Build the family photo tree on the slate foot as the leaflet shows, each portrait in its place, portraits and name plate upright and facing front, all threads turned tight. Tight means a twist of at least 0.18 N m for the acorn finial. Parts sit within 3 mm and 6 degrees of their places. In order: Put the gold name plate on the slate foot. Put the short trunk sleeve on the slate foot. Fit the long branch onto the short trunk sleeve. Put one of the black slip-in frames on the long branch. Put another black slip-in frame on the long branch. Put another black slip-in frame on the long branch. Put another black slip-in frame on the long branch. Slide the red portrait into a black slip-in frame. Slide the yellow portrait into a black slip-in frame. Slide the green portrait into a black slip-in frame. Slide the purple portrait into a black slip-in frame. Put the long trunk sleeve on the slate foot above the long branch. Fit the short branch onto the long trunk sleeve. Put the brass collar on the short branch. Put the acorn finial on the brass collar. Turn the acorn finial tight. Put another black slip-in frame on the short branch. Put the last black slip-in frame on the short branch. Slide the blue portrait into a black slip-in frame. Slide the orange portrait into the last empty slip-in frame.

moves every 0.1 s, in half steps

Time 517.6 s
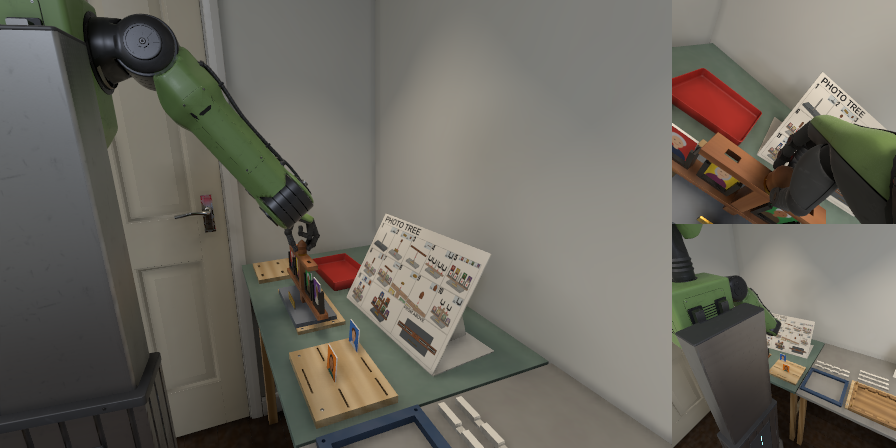C517 R472588500502600493595500531020t515528624i525563625m505564624r490543556e473537424

R503496494514540503500
R502496496510526502500
R500496497506514500500m500494498
R500496497503504500500
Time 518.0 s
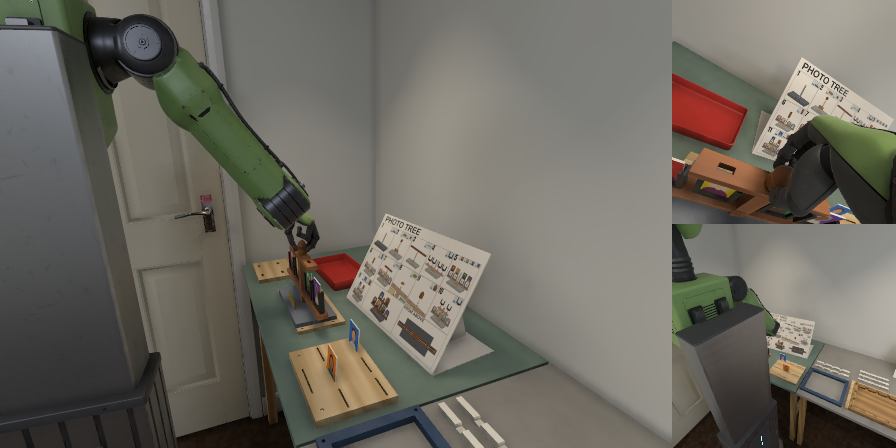C517 R472588499500600499599500514020t515528624i525563625m505564625r490543555e472538425

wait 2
Rt501508498i499495499m500497499
Rt500501500i500500501m500500501
Rt500499500i500501500m500502500
Rt500498500i500502500m500503500
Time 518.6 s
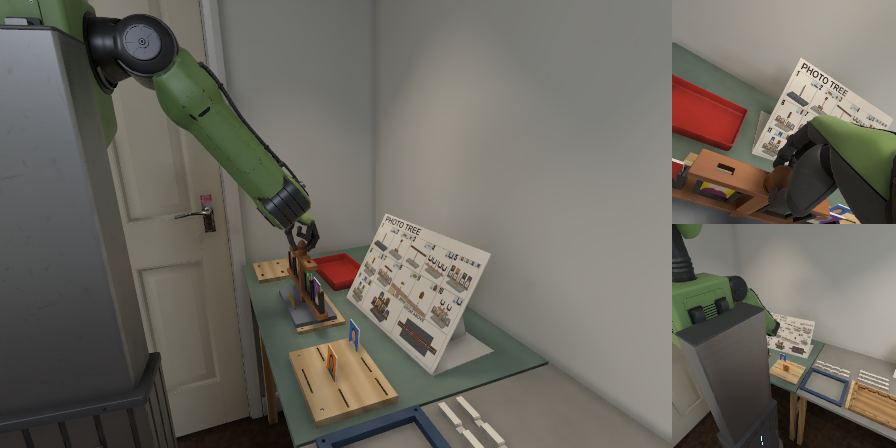C517 R472588499500600500599500514023t516527624i525565626m505565625r490543555e472538425

Rt500497499i500503499m500504499
Rt500494500i499508499m500506500r500499503
Ri499507499r500499505
Rt499498501i499504500r500499505
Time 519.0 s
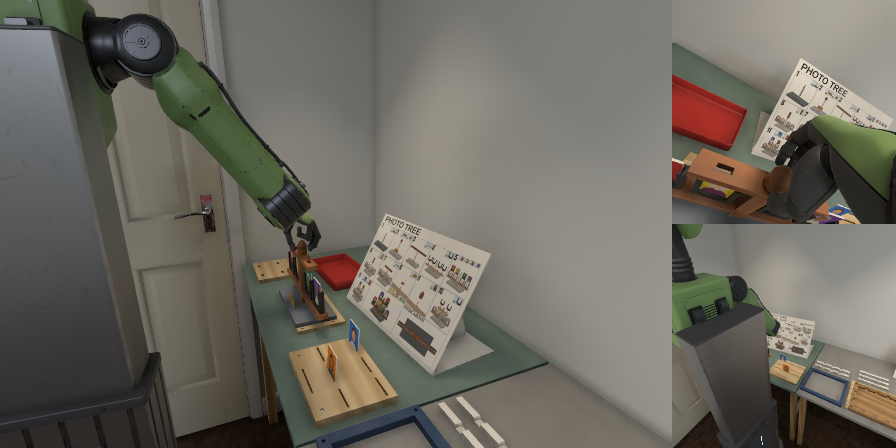C517 R472588499500600500599500514035t516521624i524572625m505571625r490542558e472538425

Rm501501500r500499505
R500500500m501501500r500499505
R500500500496490498500r500499504
R500500500489470497500r500499503
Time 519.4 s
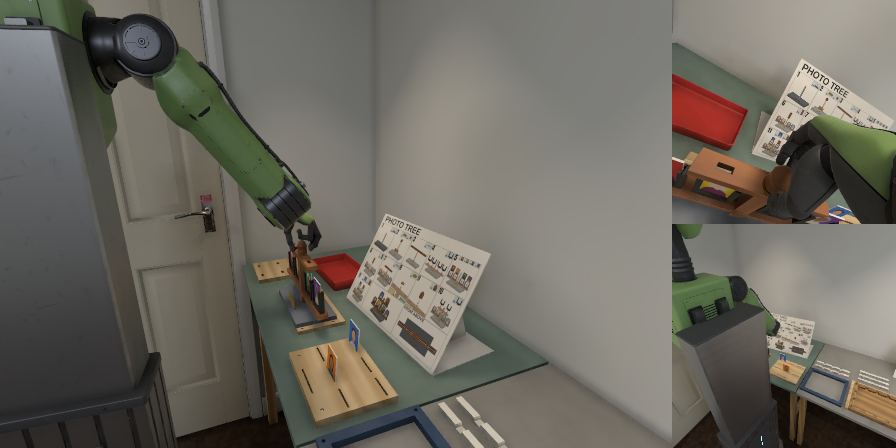C517 R472588499501600499599500517036t515521625i524573625m506572625r490541565e472538425

R499500501482448495500
R496502501478426491500
R496500501479412487500
R494500500482408484500
